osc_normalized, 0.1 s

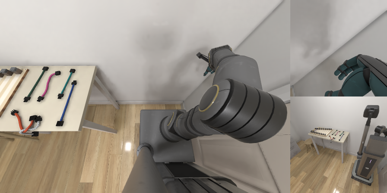R 365 -220 845, -1 0 -100, 49 -87 0, 36, tips 13 15 104, 18 64 106, 4 63 105. Base. Head 0 66. Camera -1 158 1314, 41 0 -91, 0 -100 0

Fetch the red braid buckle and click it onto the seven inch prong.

[-0.004, 0.000, -0.061, 0.000, 0.000, 0.000, 0.10, 0.000, 0.000, 0.000, 0.000, 0.000, 0.000, 0.000, 0.000, 0.000, 0.000, 0.000, 0.000, 0.000, 0.000]
